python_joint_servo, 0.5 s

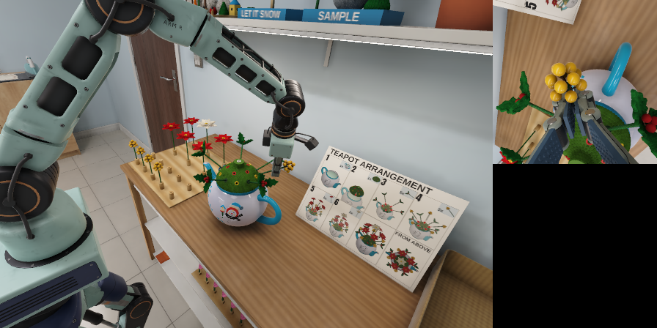R joints 10 35 -10 90 32 51 9, 611 -88 247, 24 26 -94, -68 -64 -35, 2. Torso joints 386. Base. Camera 136 -513 666, 54 65 -53, 78 -62 4
arm.servo_j([0.178, 0.603, -0.175, 1.575, 0.556, 0.894, 0.156])
arm.gripper.move(0.002)
torso.move(0.386)
base.move(0.000, 0.000, 0.000)

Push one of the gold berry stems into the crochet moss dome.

arm.servo_j([0.187, 0.612, -0.169, 1.573, 0.564, 0.891, 0.146])
arm.gripper.move(0.000)
